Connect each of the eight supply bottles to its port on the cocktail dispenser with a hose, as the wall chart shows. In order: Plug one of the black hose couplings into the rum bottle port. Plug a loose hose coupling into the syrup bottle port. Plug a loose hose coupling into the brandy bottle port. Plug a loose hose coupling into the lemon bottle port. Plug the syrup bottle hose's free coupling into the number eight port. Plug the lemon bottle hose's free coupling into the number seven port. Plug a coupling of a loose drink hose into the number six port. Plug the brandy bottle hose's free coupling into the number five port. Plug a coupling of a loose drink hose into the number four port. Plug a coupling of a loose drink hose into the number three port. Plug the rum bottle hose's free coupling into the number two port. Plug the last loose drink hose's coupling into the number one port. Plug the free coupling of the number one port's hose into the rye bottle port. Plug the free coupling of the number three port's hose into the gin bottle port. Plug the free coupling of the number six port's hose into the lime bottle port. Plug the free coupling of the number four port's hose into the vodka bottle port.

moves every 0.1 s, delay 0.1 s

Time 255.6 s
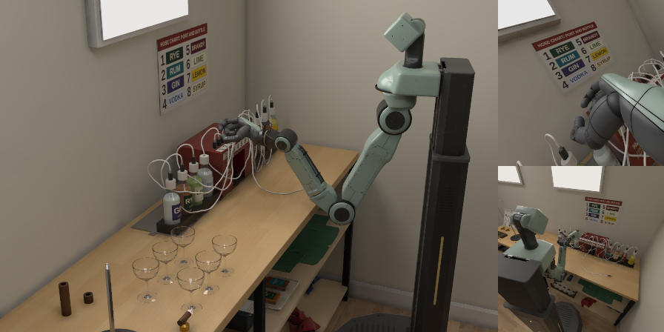C520 R480697864405527487479470593012t523534629i524578630m508552589r487548580e595763835

R532486537511492488500
R534490538511492488500
R535495539511493488500
R535499539511493489500
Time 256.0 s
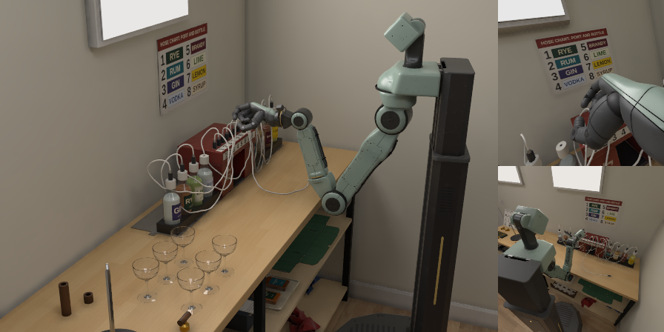C520 R495692880413547483462460584012t523534629i524578630m508552589r487548580e591759848

R536504538511493489500
R536506537510494489500
R536510536510494489500
R535512535510494489500
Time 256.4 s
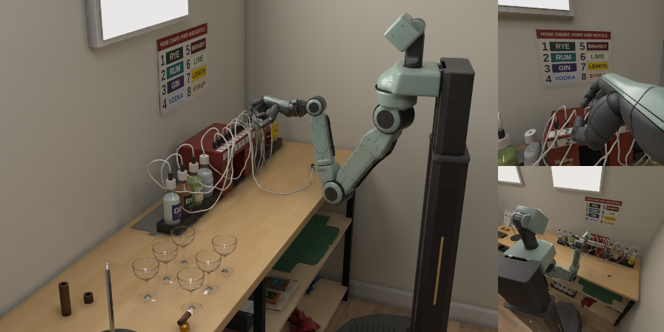C520 R514696898425565485446454571012t523534629i524578630m508552589r487548580e596756868

R535514533510494489500
R535516532510495489500
R535518532510495489500
R535520531510495489500
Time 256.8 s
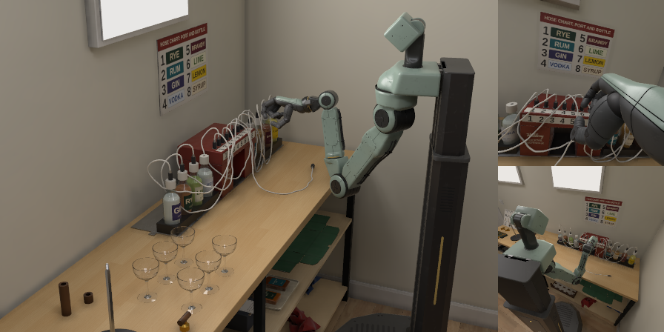C520 R530703913438578490433454558012t523534629i524578630m508552589r487548580e605754877

R535522530510495489500
R534523530511495488500
R533525529511496488500
R532526529510496488500
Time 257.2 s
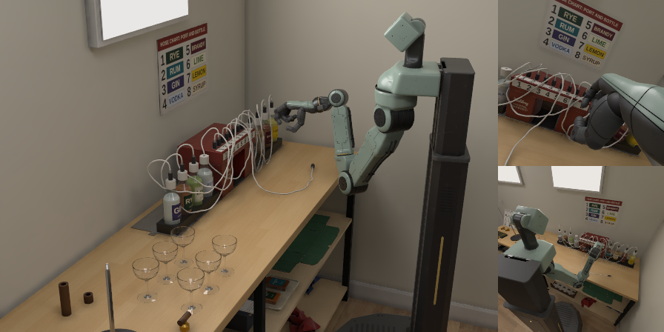C520 R544713925451587498423457547012t523534629i524578630m508552589r487548580e612754881

R530527529510496488500
R530528529511496488500
R529529529511496488500
R527530529511496487500
